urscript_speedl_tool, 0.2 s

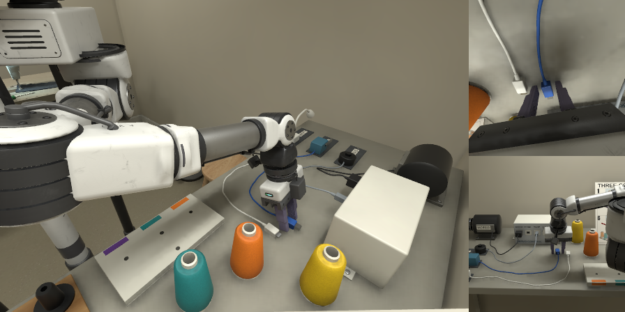R 130 421 362, 22 96 -18, 61 1 79, 34. Base. Camera 436, 1 56 83, 100 -1 0

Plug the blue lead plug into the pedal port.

speedl(in_tool([0.000, 0.000, 0.000, 0.00, 0.00, 0.00]), a=5)
rq_move(255)
set_base([0.000, 0.000, 0.00])
